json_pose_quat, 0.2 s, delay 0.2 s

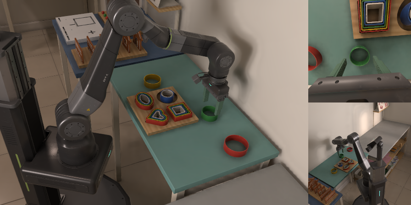R 557 197 59, 0 0 -100, -57 82 0, 77. Base. Camera 480 -819 877, -11 76 -64, 98 18 4
{"arm": {"position": [0.557, 0.197, 0.059], "rotation": [0.002, 0.299, -0.954, -0.001], "gripper": 0.077}, "base": [0.000, 0.000, 0.000]}

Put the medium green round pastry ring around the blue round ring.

{"arm": {"position": [0.557, 0.198, 0.049], "rotation": [0.001, 0.299, -0.954, 0.000]}}
